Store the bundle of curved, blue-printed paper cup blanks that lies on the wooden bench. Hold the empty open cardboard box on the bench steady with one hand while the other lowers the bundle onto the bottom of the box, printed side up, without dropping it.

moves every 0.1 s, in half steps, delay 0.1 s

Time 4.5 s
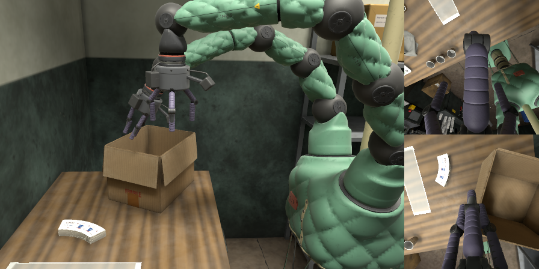C519 R441585496453588501464480591026e549507528 L482558439500600500493500600102e568492421

R425566391505486522500
R428576397503486521500
R429586403503486521500
R436598414503486521500
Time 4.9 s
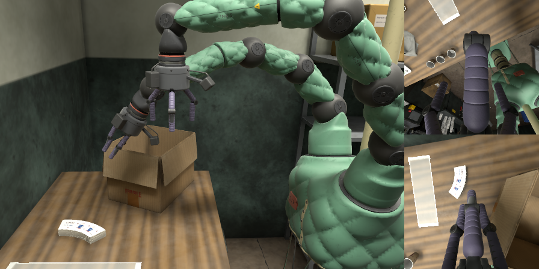C519 R429596478443582499460474588026e540520515 L482558439500600500493500600102e568492421

R441610425502488520500
R450622440503488518500
R457630456501490517500
R468630475
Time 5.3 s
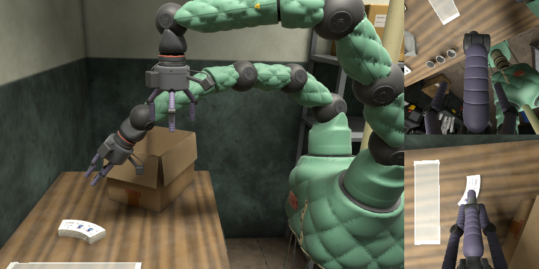C519 R420610466437577496457469585026e533539505 L482558439500600500493500600102e568492421

R479624489
R489608502501498506500
R495588508
R498556511
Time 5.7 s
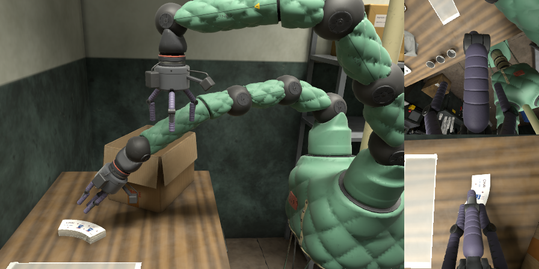C519 R414633461433574494456466583026e530557500 L482558439500600500493500600102e568492421

R502528508
hold
hold
hold
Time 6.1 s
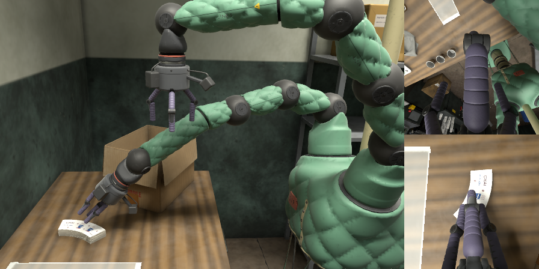C519 R414640462432573494456465583026e529563500 L482558439500600500493500600102e568492421

hold
hold
hold
R507494504
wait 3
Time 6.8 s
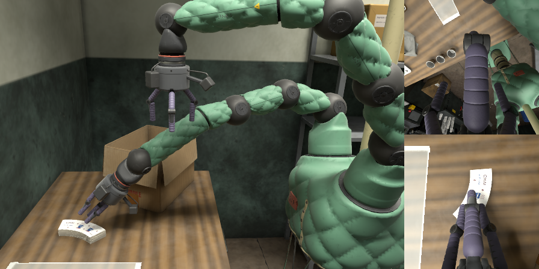C519 R414640462432573494456465583026e530563500 L482558439500600500493500600102e568492421

hold
R504512500
R503530499498500499500
R504548498
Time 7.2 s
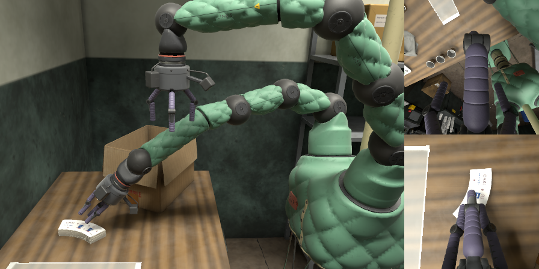C519 R414640462432573494456465583026e530563500 L482558439500600500493500600102e568492421

R501550498
R501536498
R504518500 L503496502
R522508500
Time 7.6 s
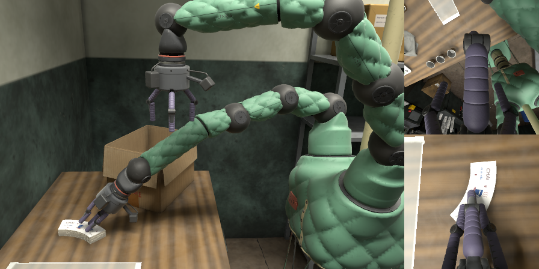C519 R414648461432573494456466583025e529569499 L482558439500600500493500600102e568492421

R542510498
R566510497
R583508496
R595508496
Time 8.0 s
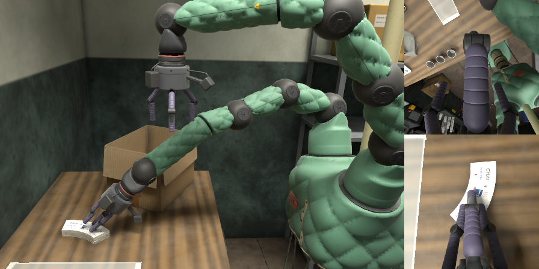C519 R419648461431572494456466583025e531567500 L482558439500600500493500600102e568492421

R600508495
R603508494
R603508494
R603508494
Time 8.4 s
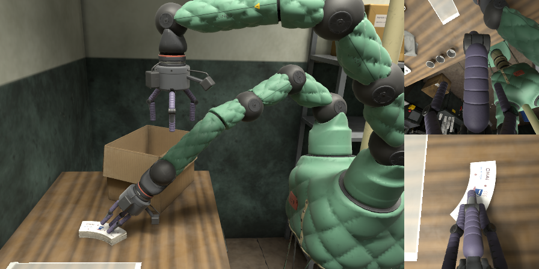C519 R433648460431572494456466583025e539560502 L482558439500600500493500600102e568492421

R601508493
R600508495
R600508495
R600508495
